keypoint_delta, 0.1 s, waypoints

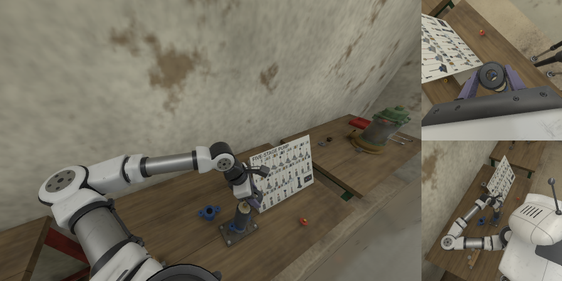R 156 459 272, 57 82 -4, -8 0 -100, 57. Base. Camera 729, 0 61 79, 100 0 0

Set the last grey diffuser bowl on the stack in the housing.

R471506500502501478494499498 B500501500
